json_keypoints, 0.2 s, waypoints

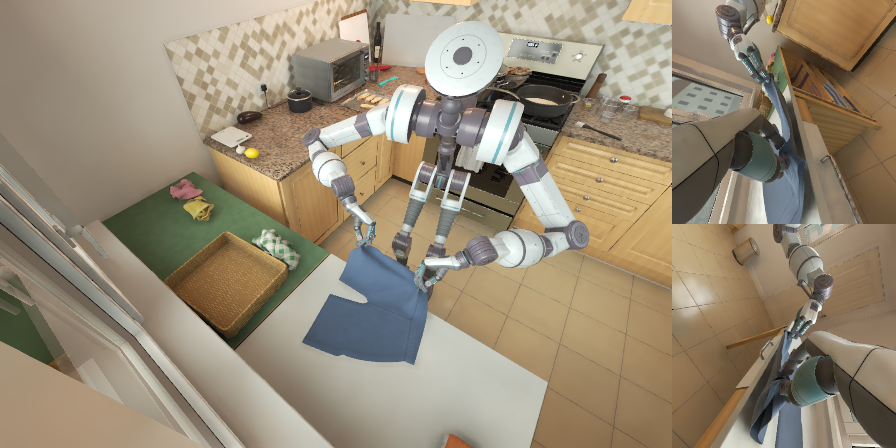R 527 -177 886, 56 10 -82, 0 99 12, 0, tips 23 65 149, 29 83 154, 6 53 150. L 584 128 842, 57 -10 -82, 0 99 -12, 0, tips 24 -65 149, 31 -85 154, 7 -54 151. Base. Camera 1302 172 1859, -60 -36 -71, -48 88 -4
{"right": {"points": [459.0, -188.8, 984.8, 526.7, -186.9, 885.2, 526.6, -167.0, 887.6], "thumb": [23.4, 64.6, 148.7], "index": [29.3, 83.0, 153.9], "middle": [6.3, 52.9, 150.3]}, "left": {"points": [516.2, 140.6, 940.5, 584.3, 138.4, 841.2, 584.3, 118.6, 843.7], "thumb": [24.0, -64.9, 148.7], "index": [30.5, -85.0, 153.9], "middle": [7.1, -53.7, 150.8]}, "base": [0.0, 0.0, 0.000]}

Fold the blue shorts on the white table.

{"right": {"points": [498.0, -188.6, 1023.6, 551.8, -184.9, 915.9, 551.8, -165.1, 918.4], "thumb": [24.6, 78.5, 141.3], "index": [29.2, 67.9, 149.0], "middle": [6.6, 51.0, 149.1]}, "left": {"points": [535.5, 142.4, 958.1, 590.4, 139.3, 851.0, 590.4, 119.4, 853.4], "thumb": [24.7, -79.1, 141.1], "index": [29.8, -71.9, 150.6], "middle": [6.6, -50.7, 149.2]}, "base": [0.5, 0.2, 0.000]}
